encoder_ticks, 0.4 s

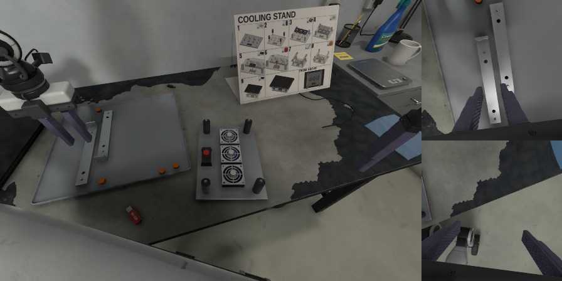R joints -26 132 28 116 -57 71 -140, 392 -295 168, 0 0 -100, 0 -100 0, 128. L joints 107 90 -107 110 -90 90 -131, 358 467 72, 0 0 -100, 48 -88 0, 37. Torso joints 206. Base. Head 15 52. Camera 143 19 468, 60 16 -78, 25 -97 0
1750,3549,2367,3362,1394,2854,452,128,3264,3075,834,3301,1026,3073,553,37,206,0,0,2048,2213,2635

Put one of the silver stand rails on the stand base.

1749,3549,2367,3362,1394,2854,452,128,3252,3079,827,3294,1015,3058,543,37,206,0,0,2048,2212,2635
